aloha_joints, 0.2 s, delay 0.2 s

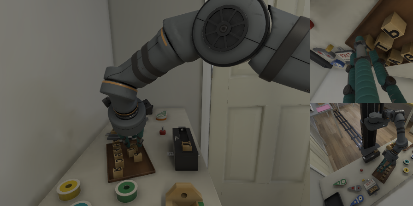R joints -44 63 57 63 -61 53 160, 680 -224 38, 18 -61 -77, -22 74 -64, 30. Torso joints 664. Base. Camera 459 311 320, 24 -94 -25, -97 -24 -4
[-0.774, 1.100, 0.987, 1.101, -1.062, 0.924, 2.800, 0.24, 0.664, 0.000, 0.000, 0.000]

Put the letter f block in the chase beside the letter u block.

[-0.783, 1.115, 0.949, 1.125, -1.047, 0.913, 2.767, 0.20, 0.664, 0.000, 0.000, 0.000]
